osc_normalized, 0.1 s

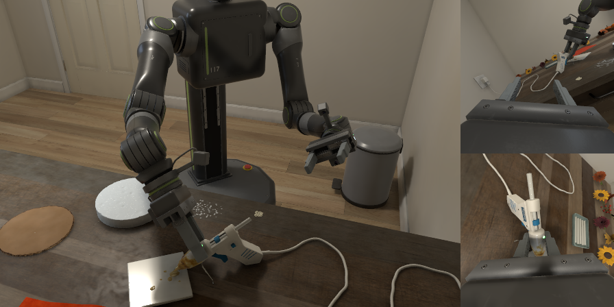R 818 -398 55, 64 24 -73, 74 -45 50, 30. L 728 -60 89, 65 -75 11, -60 -60 -53, 68. Camera 1280 -561 566, -76 37 -53, 44 90 -1

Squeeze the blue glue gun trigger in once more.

[-0.003, -0.001, -0.008, 0.000, 0.000, 0.000, 1.00, 0.000, 0.000, 0.000, 0.000, 0.000, 0.000, -0.24]
